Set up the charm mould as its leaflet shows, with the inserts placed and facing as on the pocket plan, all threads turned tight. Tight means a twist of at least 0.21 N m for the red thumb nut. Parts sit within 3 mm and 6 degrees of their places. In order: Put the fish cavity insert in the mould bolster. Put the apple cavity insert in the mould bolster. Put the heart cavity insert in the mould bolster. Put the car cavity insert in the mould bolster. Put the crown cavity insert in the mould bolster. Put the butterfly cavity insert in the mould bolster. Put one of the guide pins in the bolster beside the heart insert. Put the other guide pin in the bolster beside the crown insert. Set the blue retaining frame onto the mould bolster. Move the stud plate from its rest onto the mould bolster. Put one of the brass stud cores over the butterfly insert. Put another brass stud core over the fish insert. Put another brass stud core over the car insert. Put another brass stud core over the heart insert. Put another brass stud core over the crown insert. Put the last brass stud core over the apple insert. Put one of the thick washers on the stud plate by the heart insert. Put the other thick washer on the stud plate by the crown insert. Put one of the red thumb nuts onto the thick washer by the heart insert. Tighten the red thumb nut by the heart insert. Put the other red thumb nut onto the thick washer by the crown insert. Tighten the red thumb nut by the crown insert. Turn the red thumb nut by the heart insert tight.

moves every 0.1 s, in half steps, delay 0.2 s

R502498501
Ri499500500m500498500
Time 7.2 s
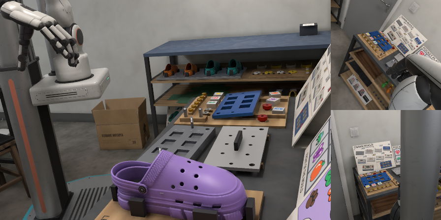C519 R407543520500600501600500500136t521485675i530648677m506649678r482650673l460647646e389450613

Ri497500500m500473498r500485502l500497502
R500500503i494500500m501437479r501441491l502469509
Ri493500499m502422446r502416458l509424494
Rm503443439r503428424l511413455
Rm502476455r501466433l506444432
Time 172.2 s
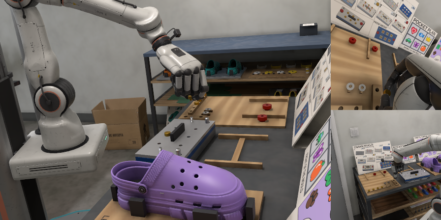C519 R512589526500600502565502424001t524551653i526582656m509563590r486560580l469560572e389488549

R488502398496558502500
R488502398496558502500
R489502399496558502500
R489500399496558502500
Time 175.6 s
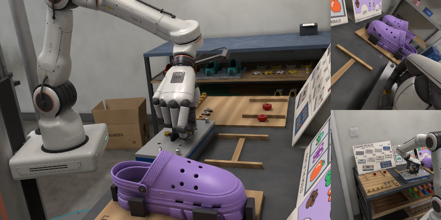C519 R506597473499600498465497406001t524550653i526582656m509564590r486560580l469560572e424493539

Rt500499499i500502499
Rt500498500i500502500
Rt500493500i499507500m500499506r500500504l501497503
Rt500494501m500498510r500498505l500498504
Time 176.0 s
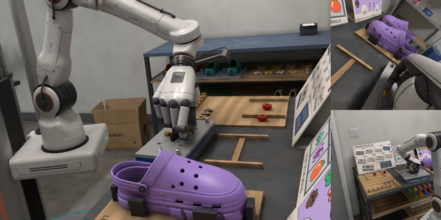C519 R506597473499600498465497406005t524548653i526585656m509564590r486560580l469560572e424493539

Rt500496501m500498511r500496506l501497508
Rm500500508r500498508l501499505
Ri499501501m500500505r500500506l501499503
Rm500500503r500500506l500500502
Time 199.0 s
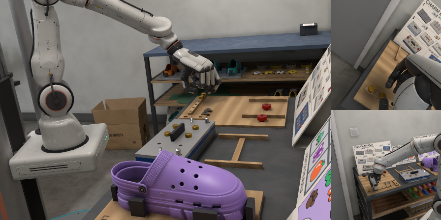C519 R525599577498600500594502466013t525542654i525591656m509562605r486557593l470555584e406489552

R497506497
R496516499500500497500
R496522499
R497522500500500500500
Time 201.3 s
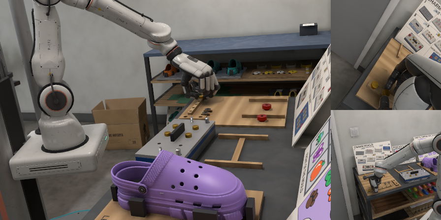C519 R525604577499600500594501466005t525547654i525585656m509562605r486557594l470555584e407489553

R498490499t502516493i503484492m500500495r500500496l501501497
R498472499m500500495r500500496l501501497
R500448497r500501496l500501497
R498426493m500500496r499501496l500501497
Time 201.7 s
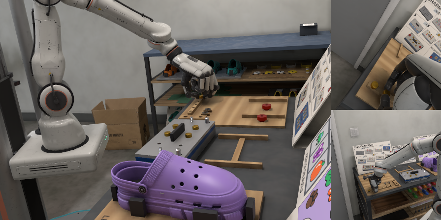C519 R525604577499600500594501466000t525550653i526581655m509561599r486557588l470557579e407489553

R494426472m500500496r499501496l500501497
R488442439
R482468411m500501497r500501497l500501497
R480486397
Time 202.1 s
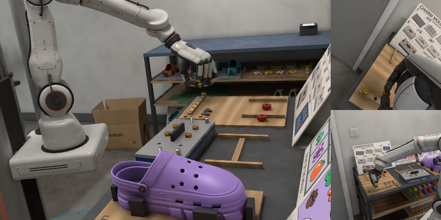C519 R524590575500600500594500466000t525550653i526581656m510561593r486558583l470558576e400488550

R480496394
R478500393m500502498r499502499
R479498396
R479498396
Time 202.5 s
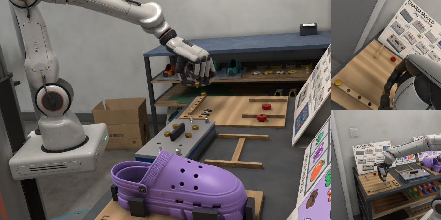C519 R520586554499600502594501466001t525550653i526581656m510562591r486559581l469559573e390488548

R477498394
R478498393
R480500394
R479500396
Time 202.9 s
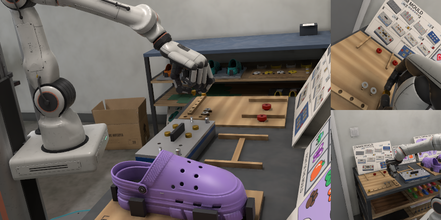C519 R515586532499600502594501466002t525550653i526581656m509564589r485560580l469559573e386489551

R477500394
R477498394
R479500396
R479500396
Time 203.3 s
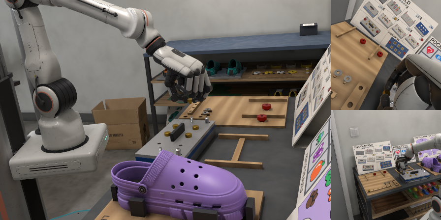C519 R510586507500600503594501466002t525550653i526581656m509564589r485560580l469559573e389488553

R479500396
R479500396
R479500396
R479500398
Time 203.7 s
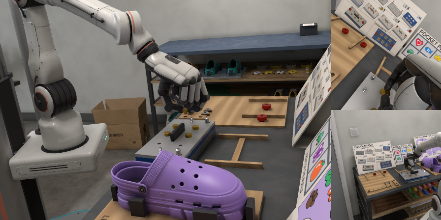C519 R506586484500600503594501467002t525550653i526581656m509564589r485560580l469559573e397488549

R481510412
R484526433
R491538460
R497540485
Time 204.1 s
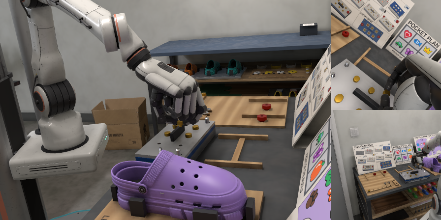C519 R501588464500600503594501467002t525550653i526581656m509564589r485560580l469559573e404489540

R498530499
hold
R499500502
hold
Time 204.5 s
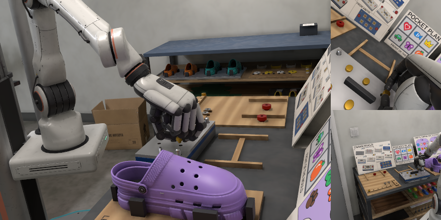C519 R500595460500600502594501466002t525550653i526581656m509564589r485560580l469559573e406489537

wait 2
R500498503
hold
R500498503
hold
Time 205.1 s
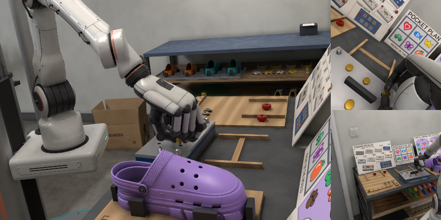C519 R501595460500600502594501466002t525550653i526581656m509564589r485560580l469559573e406489538

hold
R499500502
hold
R499500502498500499500
R499502502498500496500
R500504503498500496500
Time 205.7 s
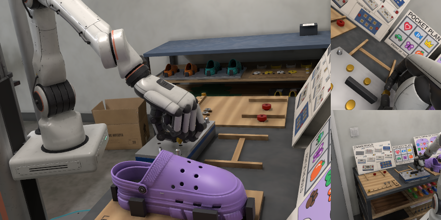C519 R501595460500600502594501466002t525550653i526581656m509564589r485560580l469559573e406489538

R499506502
R499506502
R499506502
hold
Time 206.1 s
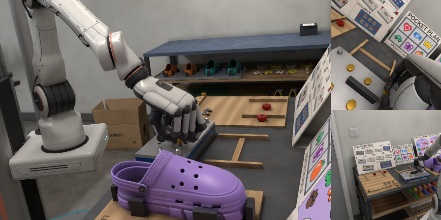C519 R501596461502600501594498466002t525550653i526581656m509564589r485560580l469559573e406489538

hold
R499500502
hold
Rt501511496i502487494r500501499
Rt501504499i501495498
Rt500499500i500501500r500499500
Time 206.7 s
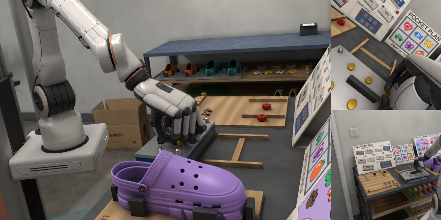C519 R501597461502600501594498466002t525550653i526582656m509564589r485560580l469559573e406489538

Rr500499500
Rt500498499i500502499
Rt500498499i500502499
Rt500494501i499507500m500499503r500500502l500499502
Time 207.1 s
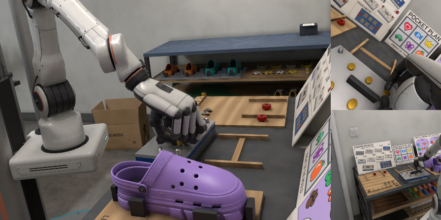C519 R501597461502600501594498466005t524548654i526583656m509564589r486560580l469559573e406489538

Rt500494501i499507501m500499508r500499502
Rt500496501m500499508r500498508l501497507
Rm499500509r500499506l501499504
Rm499499508r500499505l502497505
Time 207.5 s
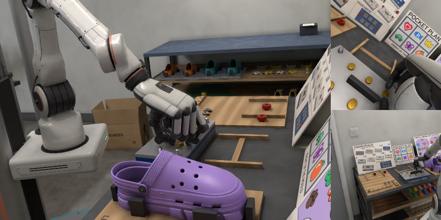C519 R501597461502600501594498466014t524542654i525591656m510563596r486558583l469558575e406489538

Rm499499507r500500503l501498504
R500496500m500500503r500500503l501498504
R500480500m500500502r500500503
R500460503t500500501r500500503l500500502
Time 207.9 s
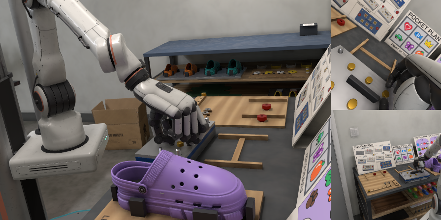C519 R501597461502600501594498466014t524541654i525592656m509562604r486558589l470555581e406489538

R502438517r500500503l500501502
R507430536m500500501
R513450570
R519482598r500499501
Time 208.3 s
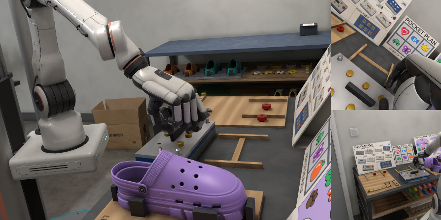C519 R501587463502600500594498466014t524541655i525592657m509562605r486558593l470555584e404489541

R523498611
R523498611
R523498611
R523498611
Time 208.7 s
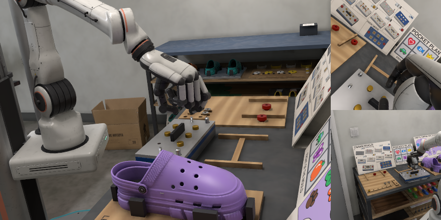C519 R506583486501600500594499466014t524541655i525592657m509561605r486557594l470555584e393488552

R522500610
R523500611
R523500611504500501500
R523500611
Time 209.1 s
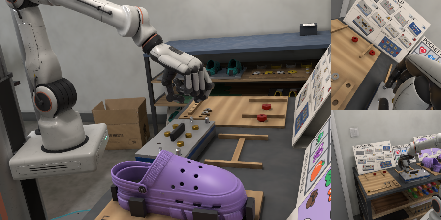C519 R511583507501600499594499466014t524541655i525592657m509561605r486557594l470555584e387489553

R522500610
R523498611
R522498613
R522500610
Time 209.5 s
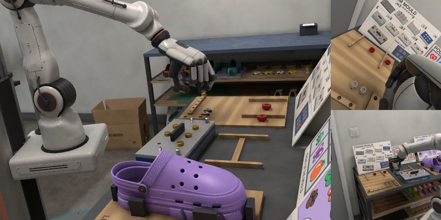C519 R517583534501600499594499465014t524541655i525592657m509561605r486557594l470555584e385489550

R522502610
R522500610
R523500608503500503500
R523500608
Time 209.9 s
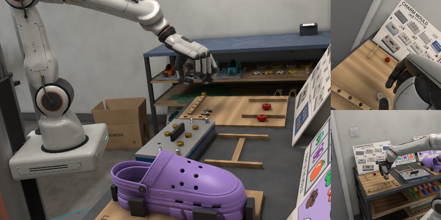C519 R522583558501600499594499465014t524541655i525592657m509561605r486557594l470555584e391488548

R522506607
R519516600504498501500
R513546570
R507572536
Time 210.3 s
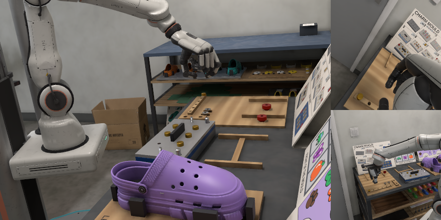C519 R527584578500600499594500465014t524541655i525592657m509561605r486557594l470555584e400488550

R500572513
R499550502
R498526496
hold
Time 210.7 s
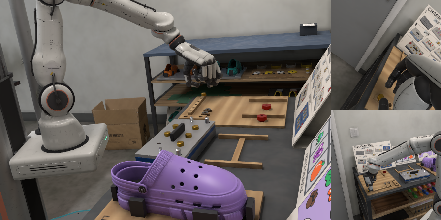C519 R528597587499600500594501466014t524541655i525592657m509561605r486557594l470555584e409489555

hold
hold
hold
hold
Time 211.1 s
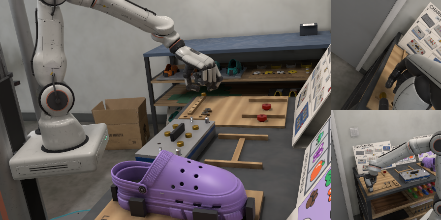C519 R528599586499600501594501466014t524541655i525592657m509561605r486557594l470555584e410489555

hold
R498498496
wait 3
R498508499
R497518500
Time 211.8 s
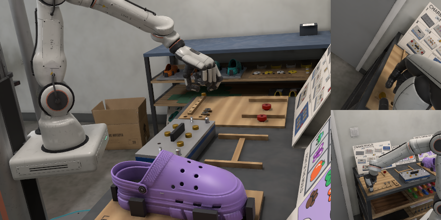C519 R528599586499600501594501466014t524541655i525592657m509561605r486557594l470555584e410489555

R497524500
R498520499
R498512499
hold
